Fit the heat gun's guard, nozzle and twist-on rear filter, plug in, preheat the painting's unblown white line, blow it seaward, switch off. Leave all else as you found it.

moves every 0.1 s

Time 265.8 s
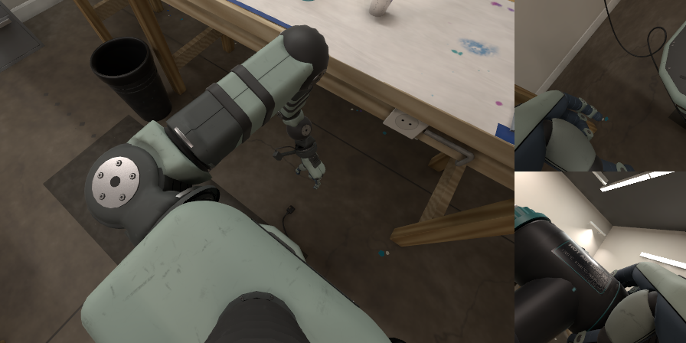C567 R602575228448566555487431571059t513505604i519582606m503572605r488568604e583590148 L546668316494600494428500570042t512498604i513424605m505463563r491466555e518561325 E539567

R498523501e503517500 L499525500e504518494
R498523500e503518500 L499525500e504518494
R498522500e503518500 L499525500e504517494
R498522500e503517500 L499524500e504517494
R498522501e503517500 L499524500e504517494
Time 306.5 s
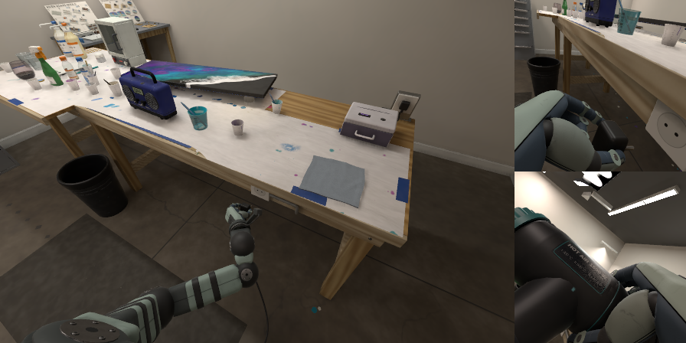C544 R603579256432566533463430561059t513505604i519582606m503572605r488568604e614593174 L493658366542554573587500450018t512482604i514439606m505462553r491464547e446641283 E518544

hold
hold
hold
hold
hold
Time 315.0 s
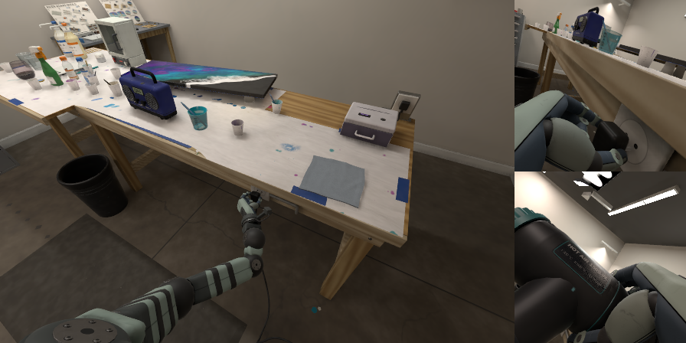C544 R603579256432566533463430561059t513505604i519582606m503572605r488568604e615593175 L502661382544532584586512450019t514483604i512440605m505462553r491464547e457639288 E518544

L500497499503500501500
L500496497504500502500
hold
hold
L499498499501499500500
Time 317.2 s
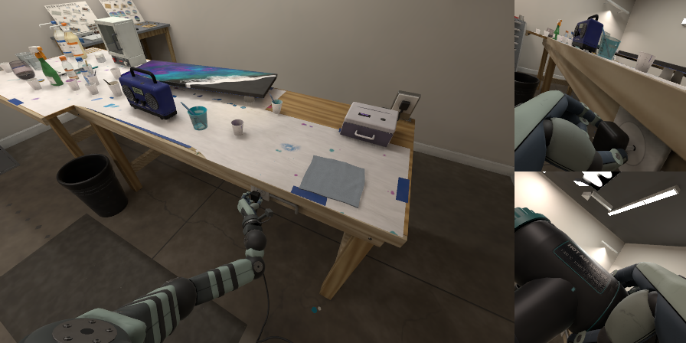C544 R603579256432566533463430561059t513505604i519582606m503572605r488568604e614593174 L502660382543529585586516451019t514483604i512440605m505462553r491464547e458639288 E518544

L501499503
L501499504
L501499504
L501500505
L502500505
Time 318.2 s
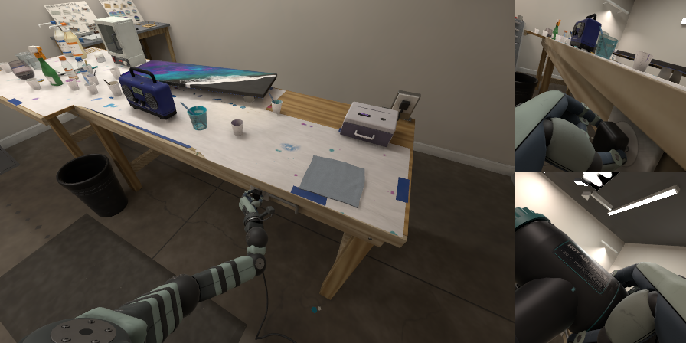C544 R602579256432566533463430561059t513505604i519582606m503572605r488568604e614593174 L504660384543529585586516451019t513483604i512441605m505462553r491464547e459638289 E518544

L498499498
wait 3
Lt501480495i503519494
Lt500497500i500503500
Lt500501500i500499500
hold
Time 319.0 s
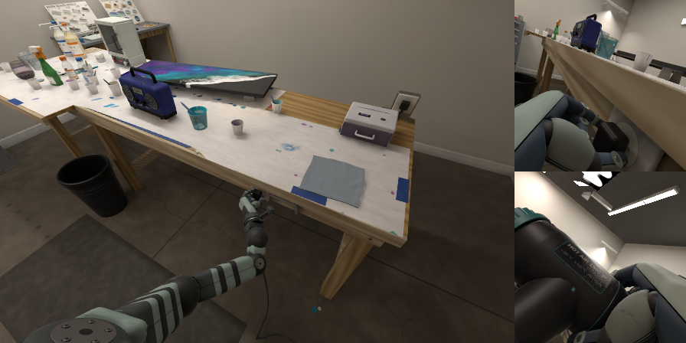C544 R602579256432566533463430561059t513505604i519582606m503572605r488568604e614593174 L504660384543529586586516452022t513485604i512439605m505462553r491464547e459638289 E518544

Lt500500499i500499500
hold
Lt500503500i500496500
Lt500507500i500493500m500501504r500501503
Lt500508500i500492500m500500505r500501504
Lt500504500i501495500m500500505r500501504
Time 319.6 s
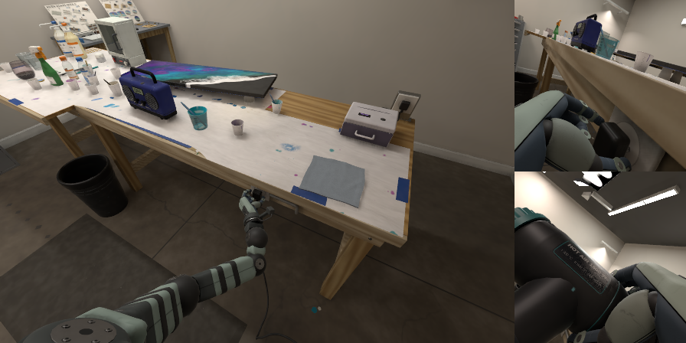C544 R602579256432566533463430561059t513505604i519582606m503572605r488568604e614593174 L504660384543529586586516452033t513492604i512431605m505463557r491465550e459638289 E518544

Lm500500505r500501505
Lm500501504
Lr500501503
Lm500500502
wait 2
L495499492
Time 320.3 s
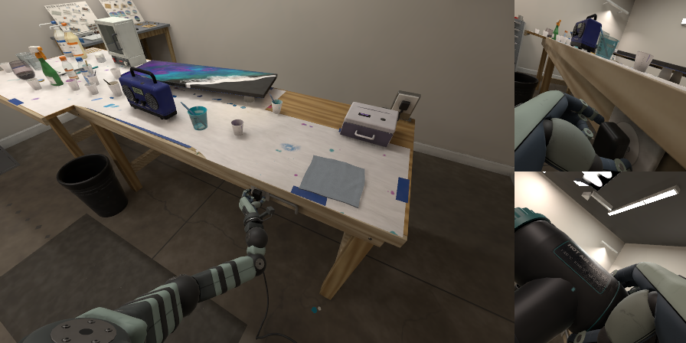C544 R602579256432566533463430561059t513505604i519582606m503572605r488568604e614593174 L504660384543529586586516452033t513492604i513430605m505463562r491466555e459638289 E518544

L491500485r500500501
L490503484
L493505488
L497505493
hold
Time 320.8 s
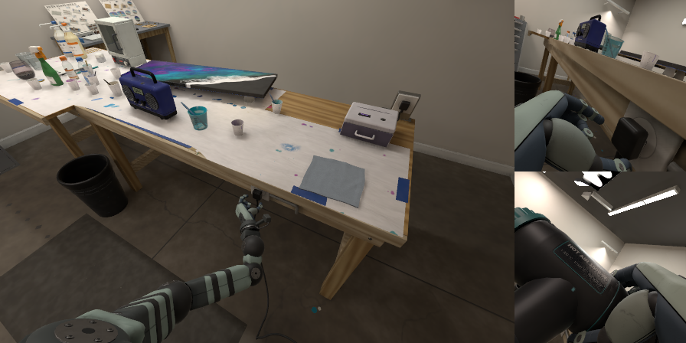C544 R603579256432566533463430561059t513505604i519582606m503572605r488568604e614593175 L501662378543529585586516451033t513492604i513430605m505463562r491466556e455640286 E518544

hold
hold
L498499499t500497501i500502500
Lt500494501i500505500
Lt500494500
Li500505500
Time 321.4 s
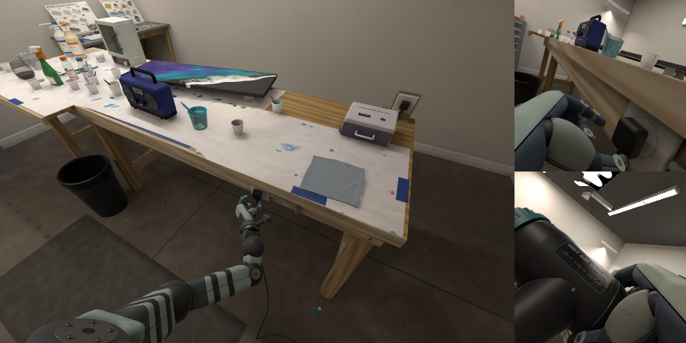C544 R603579256432566533463430561059t513505604i519582606m503572605r488568604e614593174 L501662378543529585586516451026t513487605i513434605m505463562r491466556e455640286 E518544

Lt500496500i500505500
Lt500496500i500505500
Lt500496500i500505500
Lt500496500i500505500
Lt500496500i500505500
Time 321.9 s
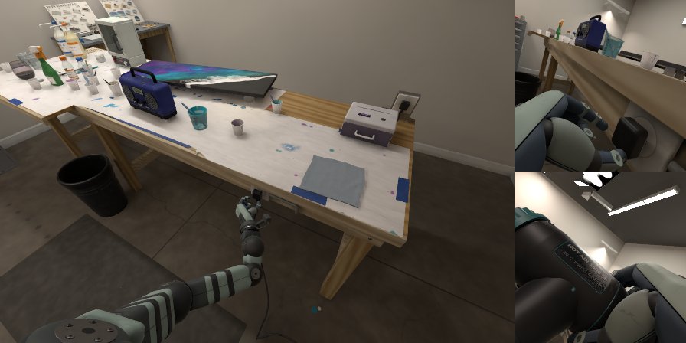C544 R603579256432566533463430561059t513505604i519582606m503572605r488568604e614593174 L501662378543529585586516451017t513482605i513441605m505463562r491466556e455640286 E518544

Lt500496500i500505500
Lt500496500i500505500
Lt500495500i500505500
Li500506500
Lt500495500i501506500
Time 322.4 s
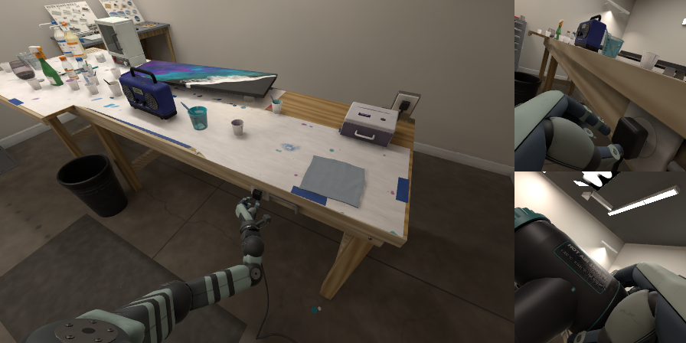C544 R603579256432566533463430561059t513505604i519582606m503572605r488568604e614593174 L501662378543529585586516451007t513476605i513449606m505463562r491466556e455640286 E518544

Lt500495500i501506500
Lt500495500i501506500
Lt499495500i500506500
Lt499495500i500505499
Lt499495500
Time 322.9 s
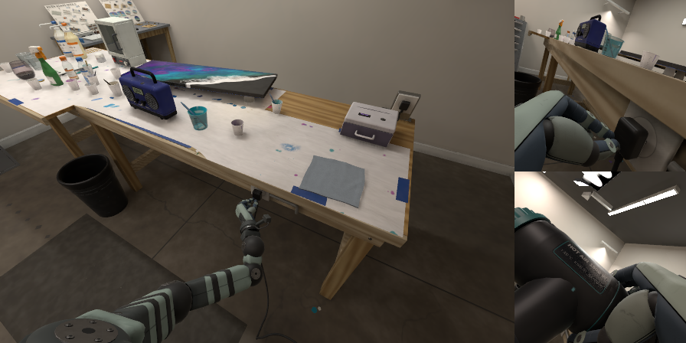C544 R603579256432566533463430561059t513505604i519582606m503572605r488568604e614593174 L501662378543529585586516451000t512469605i514458605m505463562r491466556e455640286 E518544

Lt500495500
Lt500497499i500501500
Lt501495498i500502499m500500499r500500499
Lt501495498i501503499
L499499500t501494498i501505498m500500497r500500498
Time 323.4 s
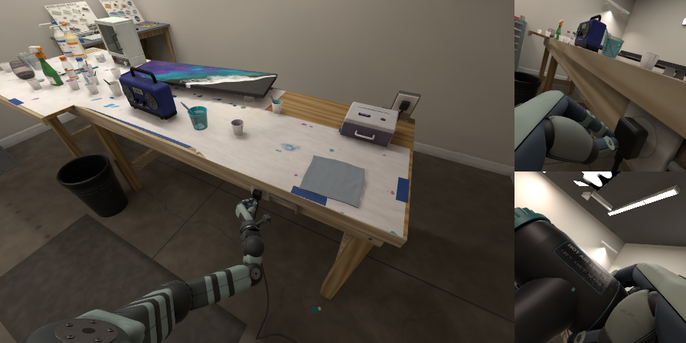C544 R603579256432566533463430561059t513505604i519582606m503572605r488568604e614593174 L501662378543529585586516451000t512467604i514458605m505463562r491466555e455640286 E518544

L500499502r500500497
L501499503m500500497
L501499504m500500498
L501499504m500500498r500499498
L502500504t501495499i501504499
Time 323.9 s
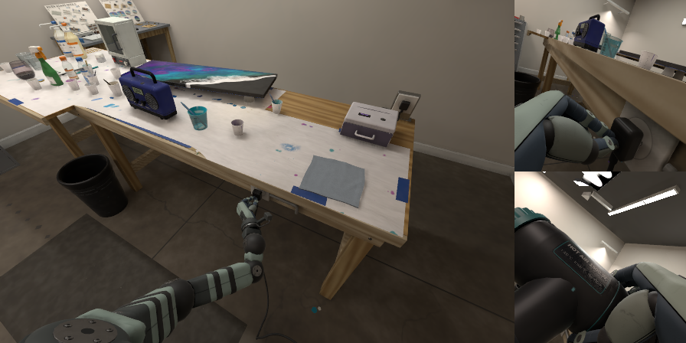C544 R603579256432566533463430561059t513505604i519582606m503572605r488568604e614593174 L502662380543529586586516452000t512467604i514458605m505463558r491466551e457639287 E518544

L502500504
L503499505t501496499
L503499507t501492497i501507497
L503499507t502484493i502515493
L504499508t503477490i504521489m500500498r500499498
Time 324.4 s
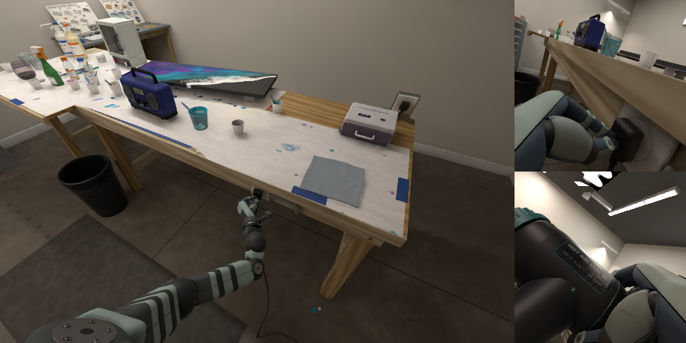C544 R603579257432566533463430561059t513505604i519582606m503572605r488568604e615593175 L502662382542529586586516452000t511466604i515460604m505463557r491465551e458639289 E518544

L506499509
L508499510t505479491m500500498r500499498
L509500510t506488496i502508496m500500498r500500498
L512499510t506501501i499497501m500499500r500501500
L512499510t505500501i499497502m500500501r500501502
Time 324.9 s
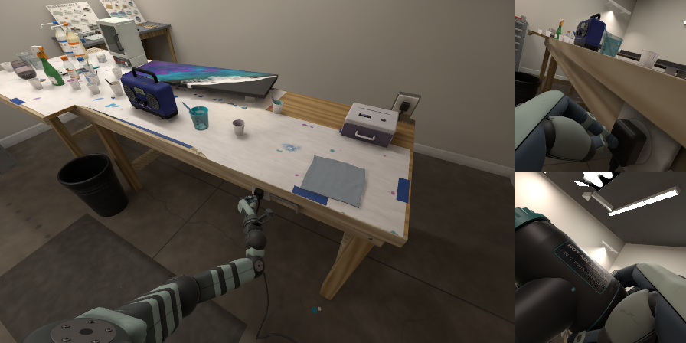C544 R603579257432566533462430561059t513505604i519582606m503572605r488568604e616593176 L503662384542529586586516452000t508458601i516469600m505463555r491465548e460638290 E518544

L512498512t507487494i502508495r500500501
L512498513m500500499r500499500
L500501501500500500500r500499498
L501501500m500500498
Lm500500498
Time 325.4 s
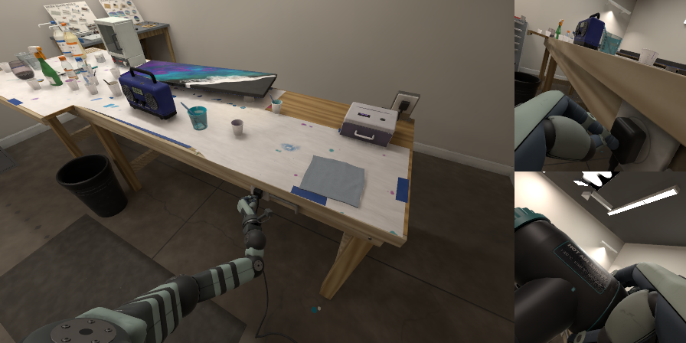C544 R603579256432566533463430561059t513505604i519582606m503572605r488568604e615593175 L502663383542529586587516453000t508456600i517471599m505463554r491464548e459638289 E518544

Li501506497r500500499
hold
hold
Lt505499500i499497501m500500501r500500501
Lt505502501i500495502m500500499r500499500
Lt505506502i499490504
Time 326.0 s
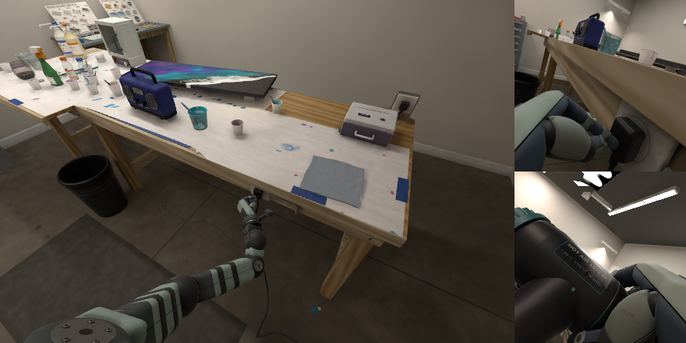C544 R603579256432566533463430561059t513505604i519582606m503572605r488568604e615593175 L502663384542529586587516452000t508458601i516470600m505462554r491464548e459638290 E518544

R497499500 L499499499t504504502m500500501r500501501
R487504504500496499500 L490499482t505497499i500498502m500501503r500502502
R476509509501493499500 L478499464t506489495i502506497r500501502
R469511510502491499500 L471499452t507487495i502510495m501500500r500499500e463513473
R468512510503492499500 L472496451500501499500t505495499i500503499m500499499r500499499e467514463
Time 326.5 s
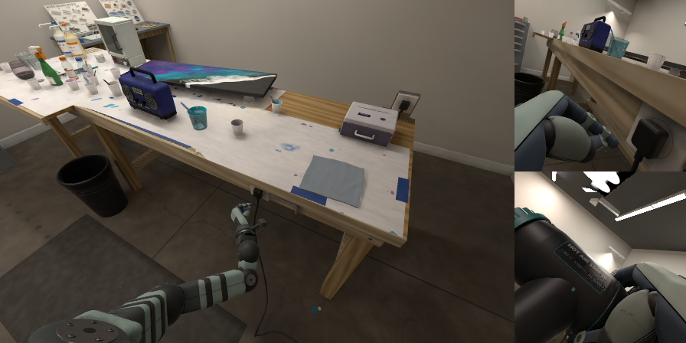C544 R595583259430565529457429556059t513505604i519582606m503572605r488568604e614596176 L495662371542530586586516452000t508456600i516470600m505463555r491465549e449641283 E518544

R470513510503492499500 L477495452500504496500i500501500e464509462
R471513511502491499500 L484495457499508493500t505500501i499498501m500500501r500501501e458500474
R470513512502491498500 L492496465498512490500t505501501i499498501
R470513512502492498500 L499497474497514489500t505504502i499495502
R470513512502492498500 L504497479497515488500t506507503i499492503m500501502r500500502
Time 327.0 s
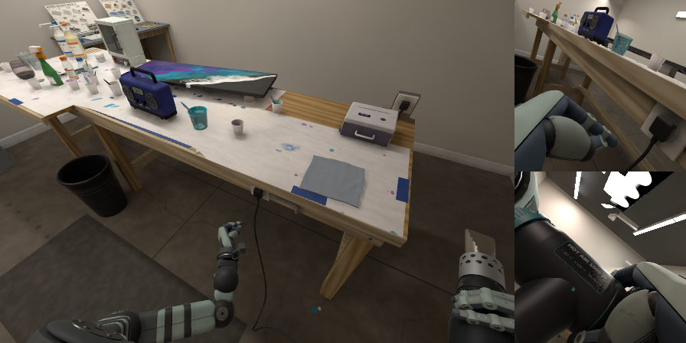C544 R579591266427565521448427545059t513505604i519582606m503572605r488568604e617596180 L490660351558526577579503439000t507458601i516467602m506462555r491465549e429641271 E518544

R470512511502491499500 L506497481497515488500t505507504m500501504r500501503
R470512511502491499500 L506497482496514488500m500501504r500501504
R470513511503492499500 L506498482496514488500t505505503i500492502m500500504
R470513511503492498500 L506498482497515488500i500492502r500500502
R470513512503491498500 L506498482497515488500m500500502r500500502
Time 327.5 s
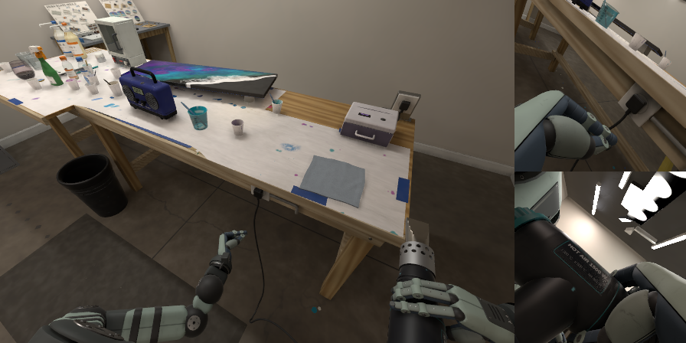C544 R564599272425565513441426532059t513505604i519582606m503572605r488568604e625588190 L494659341581515557559483421000t507462603i516465603m506463561r491466554e414632272 E518544

R470512512503491498500 L506498483497515489500i500493502
R470513512502492498500 L506498483496515489500i500493502m500500501e483484501
R470513511502492499500 L506498483496515488500t504503502i500493502
R470513511503492499500 L506498482497515488500i500493502
R470513512503491499500 L507498482497515488500t504503501
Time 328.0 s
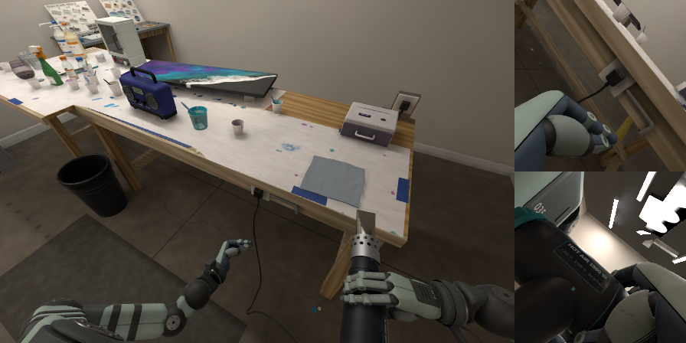C544 R549607278425566505436426518059t513505604i519582606m503572605r488568604e631568214 L499658331594500533532468411000t507462604i516464603m506463562r491466555e406624273 E518544

R470513512503491498500 L507498483496514488500t504502500
R470512512503492498500 L507499483496514488500i500494501
R469512511503492499500 L507498482497515488500
R469512511503491499500 L507498482497515489500
R469512511503491499500 L508498482497515489500
